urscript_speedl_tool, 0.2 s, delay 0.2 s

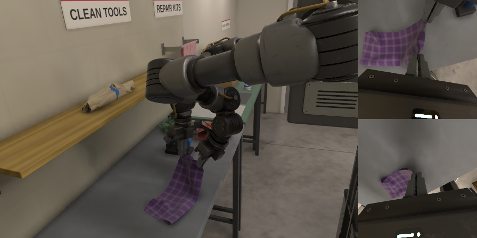R -26 524 912, -8 99 -9, 78 12 62, 2. L 40 521 829, -42 85 34, 74 10 67, 6. Base. Camera 637, -3 38 92, 100 8 0

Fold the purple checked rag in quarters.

speedl(in_tool([-0.014, -0.027, -0.097, 0.15, 0.02, 0.57]), a=5) # right
rq_move(255) # right
speedl(in_tool([0.048, -0.083, -0.072, -0.21, 0.19, 0.43]), a=5) # left
rq_move(255) # left
set_base([0.000, 0.000, 0.00])
